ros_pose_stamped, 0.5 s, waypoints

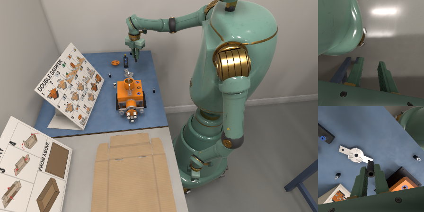R 486 -223 971, 0 -1 -100, -93 36 -1, 15. L 74 282 483, 0 0 -100, 2 100 0, 30. Base. Camera 269 842 1638, 4 -70 -71, -100 -9 3
right_pose: {position: {x: 0.4859, y: -0.2230, z: 0.9713}, orientation: {x: 0.564, y: -0.826, z: 0.004, w: 0.002}}
right_gripper: {position: 0.0147}
left_pose: {position: {x: 0.0735, y: 0.2822, z: 0.4828}, orientation: {x: -0.008, y: -1.000, z: -0.001, w: 0.001}}
left_gripper: {position: 0.0295}
base: {forward: 0.0000, left: 0.0000, turn_left: 0.000}

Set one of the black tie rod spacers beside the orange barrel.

right_pose: {position: {x: 0.5007, y: -0.0626, z: 1.0162}, orientation: {x: 0.598, y: -0.801, z: -0.001, w: -0.002}}
right_gripper: {position: 0.0000}
left_pose: {position: {x: 0.0736, y: 0.2823, z: 0.4828}, orientation: {x: -0.008, y: -1.000, z: -0.001, w: 0.001}}
